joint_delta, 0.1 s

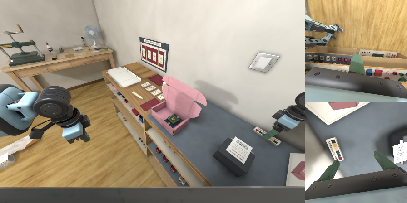R joints 85 83 -83 84 89 -83 -29, 390 -599 133, 1 1 -100, -50 87 0, 105. L joints 107 66 -99 132 91 -87 5, 326 279 184, 1 0 -100, 87 50 1, 0. Torso joints 510. Base. Head 0 41. Camera 106 0 583, 75 0 -66, 0 -100 0

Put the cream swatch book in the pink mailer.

R531489454390517512401500 L497499498498499501499500 T501 B500500500
